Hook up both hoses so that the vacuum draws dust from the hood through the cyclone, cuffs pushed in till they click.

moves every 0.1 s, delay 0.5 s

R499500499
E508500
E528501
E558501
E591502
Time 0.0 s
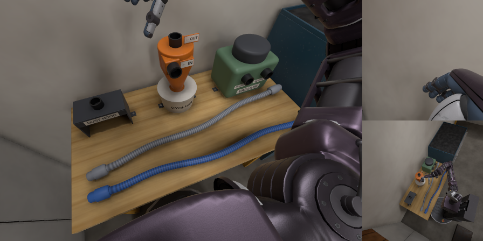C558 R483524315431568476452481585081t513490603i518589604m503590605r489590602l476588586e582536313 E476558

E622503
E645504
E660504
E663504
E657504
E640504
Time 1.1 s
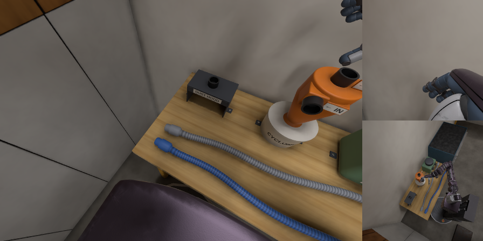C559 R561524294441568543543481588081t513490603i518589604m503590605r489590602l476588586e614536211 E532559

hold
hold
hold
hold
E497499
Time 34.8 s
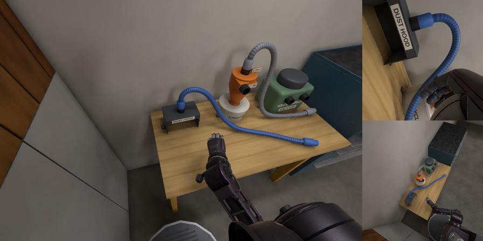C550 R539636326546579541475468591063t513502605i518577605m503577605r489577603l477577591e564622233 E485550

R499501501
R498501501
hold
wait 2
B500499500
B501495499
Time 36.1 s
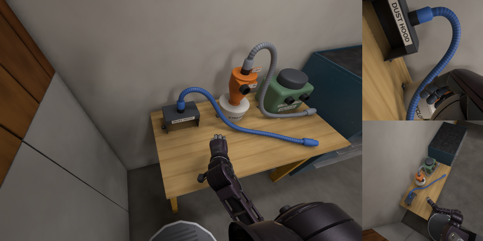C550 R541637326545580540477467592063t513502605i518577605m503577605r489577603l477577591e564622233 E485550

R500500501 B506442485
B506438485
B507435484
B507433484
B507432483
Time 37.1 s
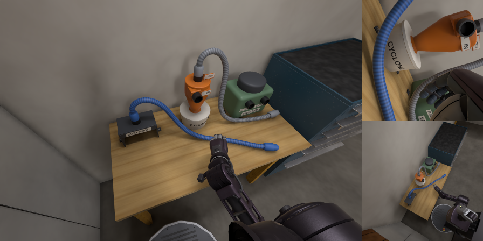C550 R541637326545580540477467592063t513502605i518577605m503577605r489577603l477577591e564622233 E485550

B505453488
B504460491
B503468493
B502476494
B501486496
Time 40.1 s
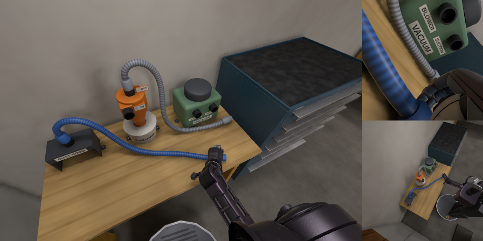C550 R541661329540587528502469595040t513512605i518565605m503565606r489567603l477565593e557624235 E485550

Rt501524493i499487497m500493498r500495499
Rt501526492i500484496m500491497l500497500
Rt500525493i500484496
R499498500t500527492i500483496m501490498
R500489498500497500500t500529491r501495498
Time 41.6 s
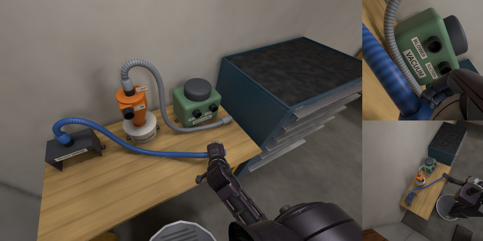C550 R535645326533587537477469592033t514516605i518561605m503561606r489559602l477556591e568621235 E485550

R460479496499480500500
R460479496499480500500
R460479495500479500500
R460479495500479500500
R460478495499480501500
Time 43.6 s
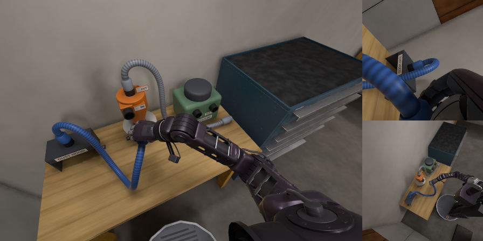C550 R467608320471588537404472494033t512516604i518560605m503561606r490560602l477556591e557608290 E485550

R490495513499487500500
R490497515500493500500
R492499514t502530490r500496499
R495499508
hold
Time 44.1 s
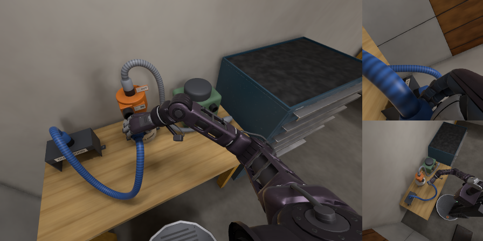C550 R462605323461589524412471462033t512516604i518560605m503561606r490560602l477556591e556600300 E485550

hold
R499500499
hold
hold
hold
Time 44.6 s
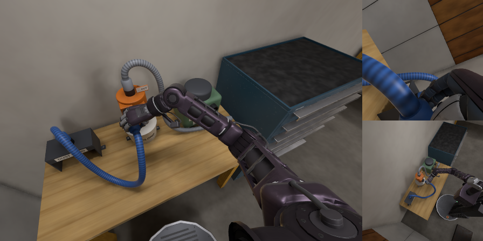C550 R459604329459589520416471455033t512516604i518560605m503561606r489560602l477556591e550596305 E485550

hold
hold
hold
hold
hold
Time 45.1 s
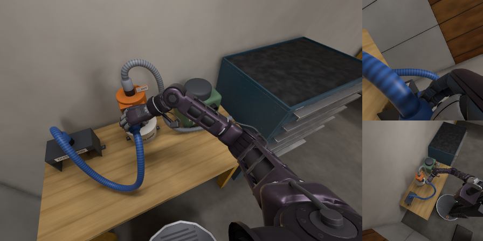C550 R459604329459589520416471455033t512516604i518560605m503561606r489560602l477556591e550596305 E485550

hold
R497499501499501500500
R495500503
R494500506499501500500
R494500508
R494499510
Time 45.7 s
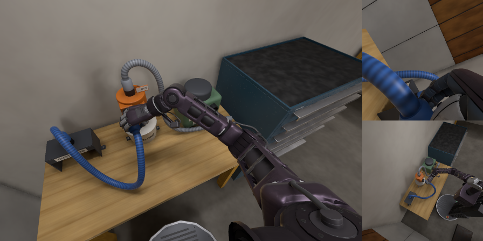C550 R459604329459589520416471455033t512516604i518560605m503561606r489560602l477556591e550596305 E485550

R495499509
R496499506
hold
hold
hold
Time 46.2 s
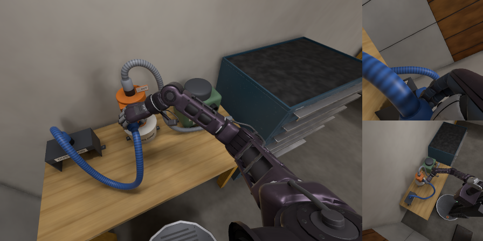C550 R456605333459589520415470456033t512516604i518560605m503561606r489560602l477556591e547595306 E485550

hold
hold
R499499498
R499499497
Rt503530490r501497500
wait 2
R497500504t504542481i499476491m501486495r500494499
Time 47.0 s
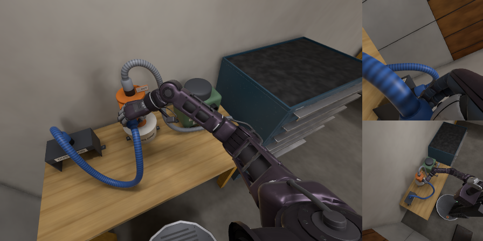C550 R456605335459589520415470456033t512516604i518560605m503561606r489560602l477556591e545594306 E485550

R494500509t506549473i499471488m501483493r500493498
R492499514t506551471i499468487m500481493l500499500
R492500514l500497500
R493500513
R492500515
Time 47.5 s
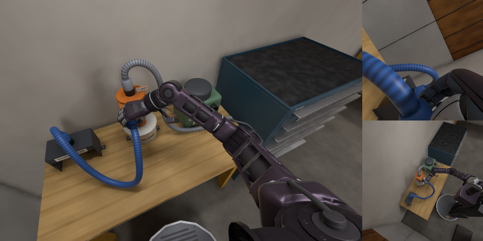C550 R456604334459589520415470456032t513516604i518560605m503561605r490560602l477556591e545594306 E485550

Rt504551470i498469487r500494499
R494501513
hold
hold
hold
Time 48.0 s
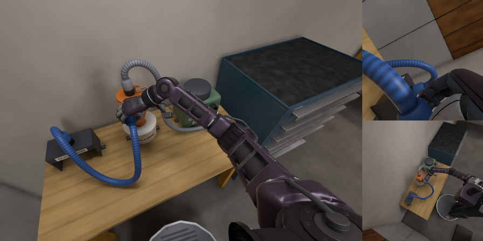C550 R453604340459589519415470455031t517516605i519560606m503560605r490558602l477554591e540593310 E485550

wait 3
R496501504500502500500t499532489i500482495m500490498r500496499
R498500498500501500500t500503500i500498500m500499500r500499500
R499500497499500500500t500498500i500502500m500502500r500502500l500502500
R500499497t500497500i499504500m500504500r500504500l500504500
R504490496t499493499i499509500m500509500r500509500l499513501
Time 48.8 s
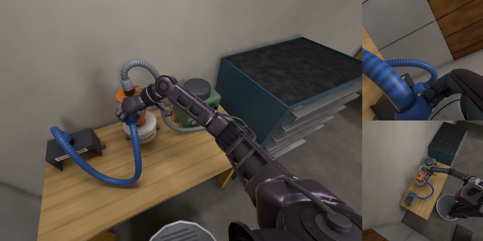C550 R452604341459589519416471454031t520516604i517560606m503560605r490558602l477553591e538592310 E485550

R511478494500501500500t495485499i500516500m500517500r500516500l498522500
R523469494500504500500t493485499i500512500m500512500r500514500l500517499
R534470495500507500500t495494500i500507499l502508498e539485504
R545482500500512500500t497502500l502503499e552488497
R552497505500516500500
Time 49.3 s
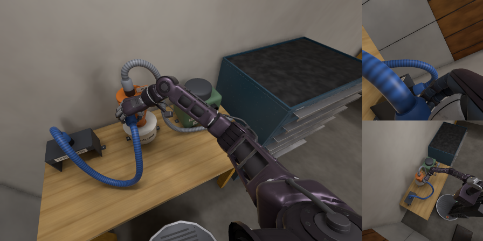C550 R454603338459589518416471454042t520510605i517565606m503565605r490563602l476559592e542592308 E485550

R556508508500519500500
R555510509500520500500
R555510510500520500500
R555510510501520500500
R554512511501520500500
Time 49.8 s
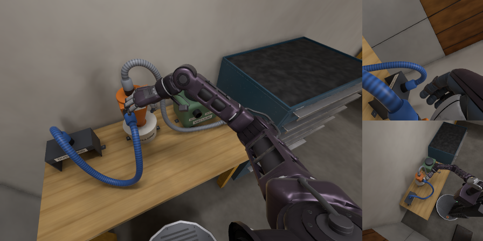C550 R469593338461589524411471465064t513500604i517577605m503576605r490577602l477576591e555587309 E485550

R552514511500520500500
R549516513500520500500
R547519514500520499500
R545523516500520499500
R542526517500520500500
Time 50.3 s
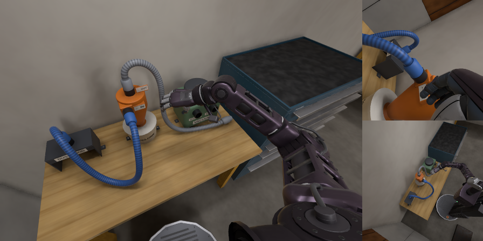C550 R499598344472589537405470500063t513501604i517577605m503576605r490577602l477578591e585586293 E485550

R540530519501520500500
R538532521501520499500
R536535522500520499500
R534536522500520500500
R534538523501521500500
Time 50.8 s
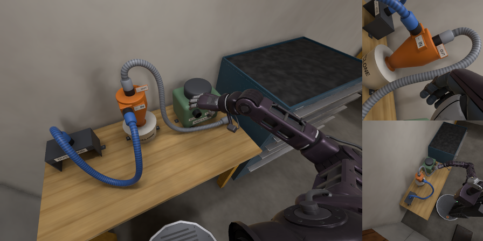C550 R523608352486589544410470532063t513501604i517577605m503576605r490577602l477578591e598583281 E485550

R533538523501520500500
R533539523500521499500
R533538523500521499500
R531536522500519499500
R528532520501517500500
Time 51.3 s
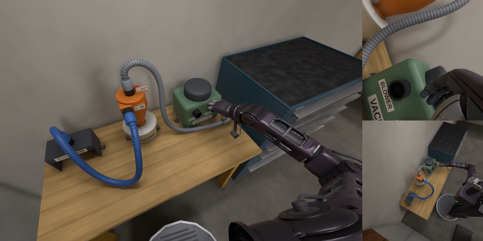C550 R541624362500589546424469558063t513501604i517577605m503576605r490577602l477578591e598588275 E485550

R520523515501513500500
R513516509500509500500
R505507505500505499500
hold
hold
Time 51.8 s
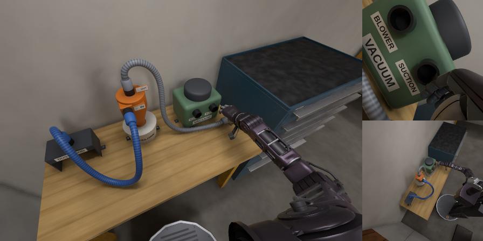C550 R558642373515588544447470579063t513501604i517577605m503576605r490577602l477578591e588601274 E485550

hold
hold
hold
R499499500
hold
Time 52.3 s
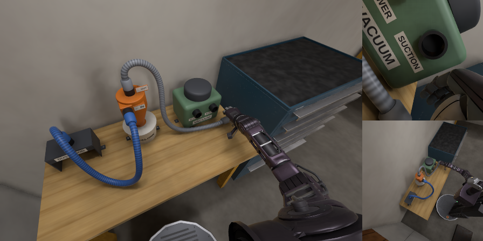C550 R563648377521588542457469585063t513501604i517577605m503576605r490577602l477578591e581606275 E485550

R499499500
R499499500
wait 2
R496506504t500502500i500498500m500499500r500499500l500499500
R493513508t500503500i500499500m501500500r500498500l500498501
R492520513t500509501i500495501m500498500
R494523514t500502500i500499500m501500500r500498500
R497523513t500507500i500496500m500498500
R501519510t500504500i500496500m500494500r500494500l500496501
R503512506t500511500i500488500m500488500r500488500l500488500
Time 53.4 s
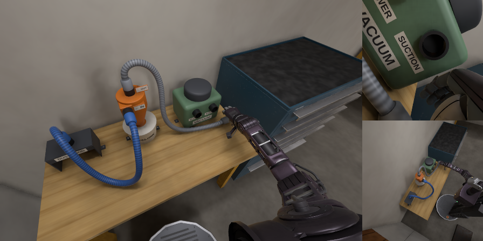C550 R562649378520588543457469585061t513502604i517576605m503576605r490576602l477577591e581606276 E485550

R502506503t500511500i500489500m500488500r500488500l500488500
R500502500t500510500i500488500m500488500r500488500l500491499
Rt500502499i500498499m500500499r500496500
R499501499500500500500t501513497i500494498m500499499r500499500
Rt502523493i500490497m500497498r500498499
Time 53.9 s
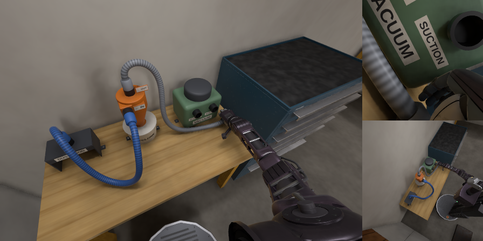C550 R561660384521588542457469585047t513511605i517570606m504571605r490571602l477573592e573606284 E485550

R499500499t502524493i500487497m500495498
Rt502525493i500485497m500492498l500498500
Rt501524493
R500493498t501526492i499483497
R501481496
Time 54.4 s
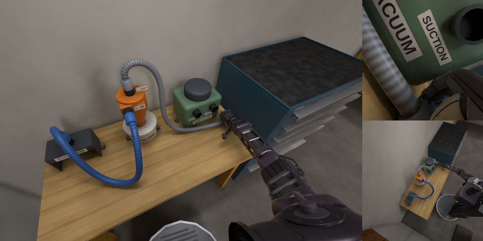C550 R562661385520588543457469585035t513516604i517563605m503564605r489562602l477561591e572605285 E485550

R505468493500498499500
R510459488499494496500t501527491
R514461485498489493500
R516468484496485491500
R517476485496483489500e536461499
R518479485496483489500
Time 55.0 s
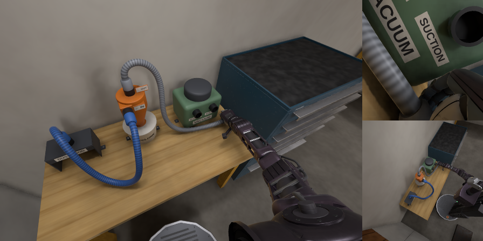C550 R562658384520588542457469585033t513517604i517563606m503563605r489562602l477559591e574605284 E485550

R519480484496483489500
R520479484495483489500
R518480484495483489500
R516481485496483489500
R512483487496483489500
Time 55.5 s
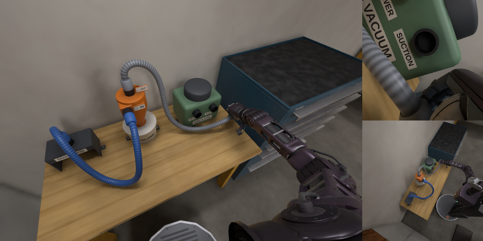C550 R569642378523587543438479576033t513518604i517563606m503563605r489562602l477559591e591592280 E485550

R508486488496483489500
R502489489496483489500
R497492490496483489500
R492496491495483489500
R487499493496483489500
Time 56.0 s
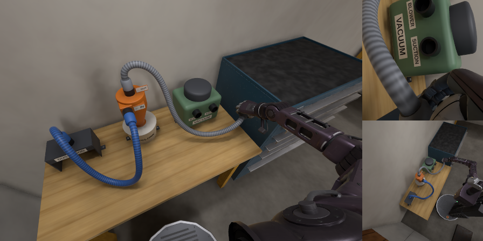C550 R579632370528585545415500553033t513518604i517563606m503564605r489562602l477559591e603573278 E485550

R482502494496483489500t500526492i500483496
R477505495496483489500
R475507496496484489500
R473507496496484489500
R473507496496483489500
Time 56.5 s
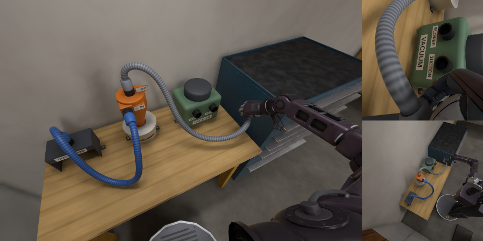C550 R579628366530583547406518528033t514518604i517563606m503564605r489562602l477559591e604570278 E485550

R473506496496483489500
R473507496496483489500
R473507496496483488500
R474506499496485490500
R477505504497488492500t499526492r501496499
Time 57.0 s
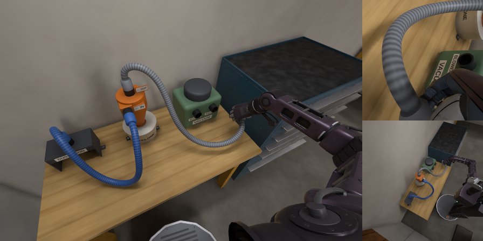C550 R569631363531580550407537499033t513518604i517563606m503564605r489562602l477559591e600574283 E485550

R481503509498492495500
R487501513
R492500511
hold
hold
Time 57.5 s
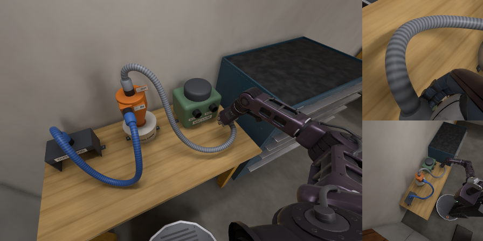C550 R556634362531578554420552471033t513518604i517563606m503564605r489562602l477559591e592579291 E485550

hold
hold
hold
hold
R500499499
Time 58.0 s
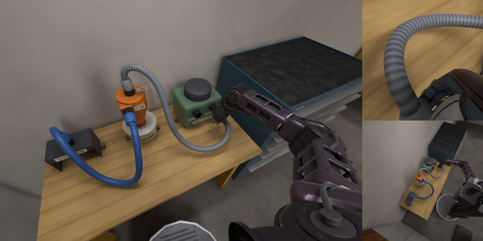C550 R550635367531578555424555465033t513517604i517563606m503564605r490562602l477559591e585581296 E485550

hold
hold
hold
R497499502499498499500
R495499505498497499500
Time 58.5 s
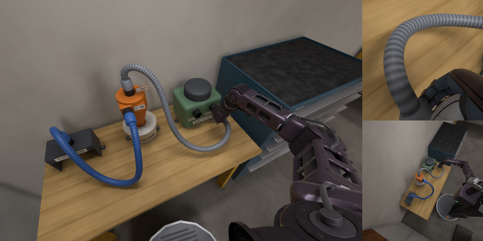C550 R550635367531578555424555465033t513517604i517563606m503564605r490562602l477559591e585581296 E485550

R494499508
R495499509
R495499510
R495499509
R496499506
hold
R499499499
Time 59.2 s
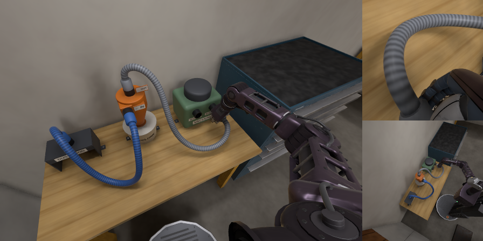C550 R549635369530578554426555462033t513517604i517563606m503564605r490562602l477559591e582581299 E485550

hold
hold
R497499504t502539483i500476492m501489497r500495499
R494499510t505547474i500470488m501486496r500493499
R492499514t505547473m501485496
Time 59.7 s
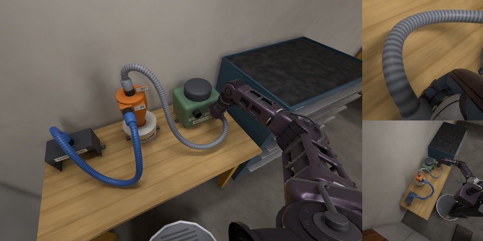C550 R548635373530578554426555462033t513517604i517563606m503564605r490562602l477559591e579581301 E485550

R492499514t506548471i499468487m501483495l500497500
R492498513t505548472r501493498
R492499515
R493499514t504548471i496468488r500493499
R494499513
hold
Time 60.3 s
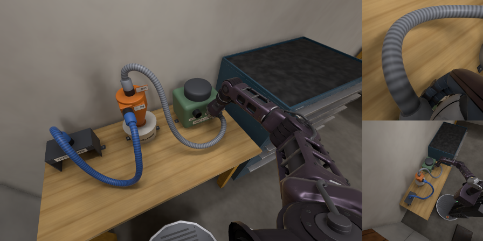C550 R546635377530579554426555462032t515519604i518563605m504563605r490562602l477559591e574581305 E485550

hold
hold
R497500505501501500500t499530489i497481496m499490498r500496499e504495500
R499499499t500503500i500498500m500499500r500499500e511493498
R500500498500501500500t500498500i500502500m500502500r500502500l500502500
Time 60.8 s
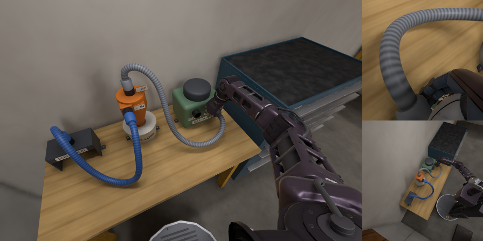C550 R545635380531579553427555461032t519519604i521564606m506564605r490562602l477557591e570581308 E485550

R499498498t500497500i500504500m500504500r500504500l500505500
R495489493500500500500t498490499i499508499m500509500r500510500l500514500e509492498
R491478485t496495500i498503500m499504500r500504500l500510501e517482498
R490466475t495487500i498510499m499512500r500512500l500514499e526471495
R492459467t495492501i498506500m498508500r500508500e530467491
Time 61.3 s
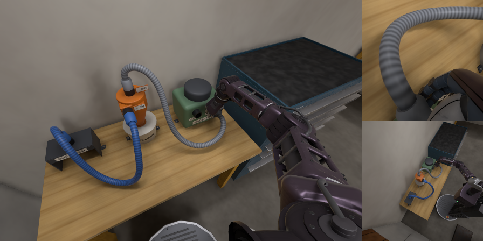C550 R545635377531579553427556461036t520517604i522565606m506565605r490563602l477557591e573579306 E485550

R498456461t497490500i498508500m499509500r500509500l500509497e533462487
R503457457t498495500m499503500e533464482
R507460458t499495500i499504500m500503500r500505500l500505498e530467480
R507464461t499496500i500503500m500502500l500502499e525474480
R505472470l500501500e518482484
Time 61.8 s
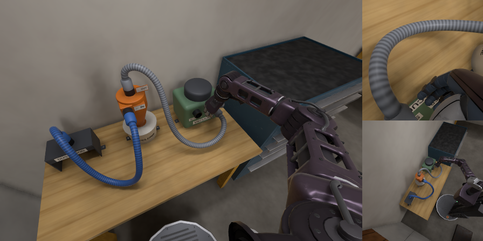C550 R542625371531578554427556461057t516505604i520575606m505576606r490574602l477574592e579573305 E485550

R503481479l500501500e513486488
R502490490e506492494
Rl500501499
hold
hold
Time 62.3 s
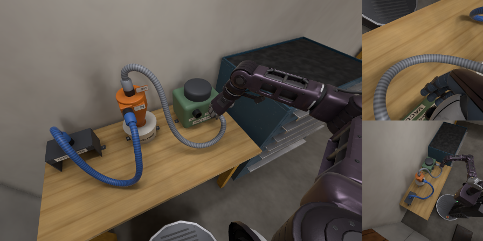C550 R544606352531578554427556461074t513496605i518583606m504582605r490583602l477582589e594557297 E485550

hold
hold
hold
hold
hold
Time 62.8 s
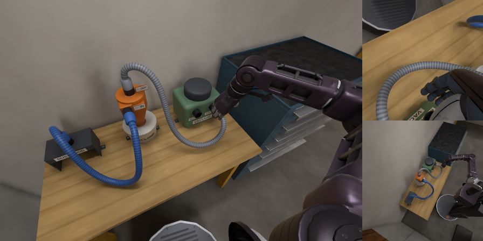C550 R545602348531579553427556461075t513495604i518583606m504583605r490583602l477581589e597552294 E485550

hold
hold
hold
hold
hold
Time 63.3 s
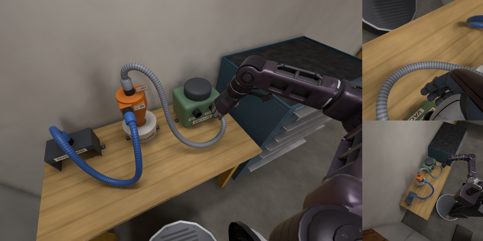C550 R545602348531579553427556461075t513495604i518583606m504583605r490583602l477581589e597552294 E485550

hold
hold
hold
hold
hold
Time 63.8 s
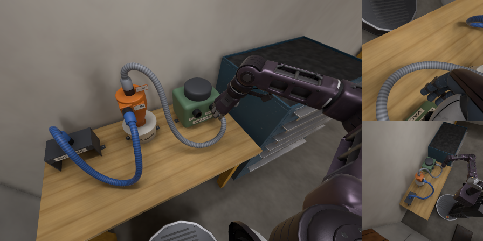C550 R545602348531579553427556461075t513495604i518583606m504583605r490583602l477581589e597552294 E485550

done
